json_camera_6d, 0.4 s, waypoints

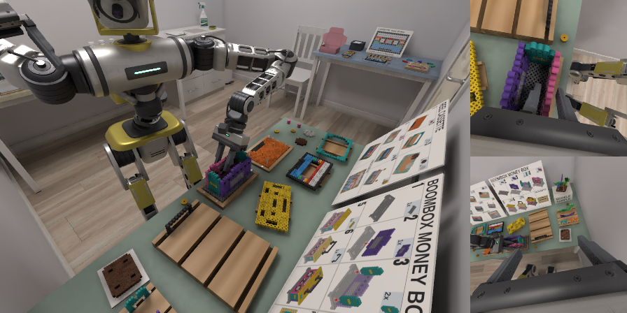R -357 -135 353, 57 80 20, -58 56 -59, 110. L -43 28 712, -30 91 30, -77 -42 48, 30. Base. Camera 1325, 3 -77 -64
{"right": {"position": [-0.357, -0.135, 0.353], "rotation": [0.582, -0.215, -0.784, -0.582, 0.563, -0.586], "gripper": 0.110}, "left": {"position": [-0.043, 0.028, 0.712], "rotation": [-0.555, 0.084, -0.828, -0.774, -0.416, 0.477], "gripper": 0.030}, "base": [0.000, 0.000, 0.000]}

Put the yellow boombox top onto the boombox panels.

{"right": {"position": [-0.357, -0.135, 0.353], "rotation": [0.582, -0.215, -0.784, -0.582, 0.563, -0.586], "gripper": 0.110}, "left": {"position": [-0.037, -0.008, 0.679], "rotation": [-0.546, 0.093, -0.833, -0.783, -0.411, 0.468], "gripper": 0.030}, "base": [0.000, 0.000, 0.000]}
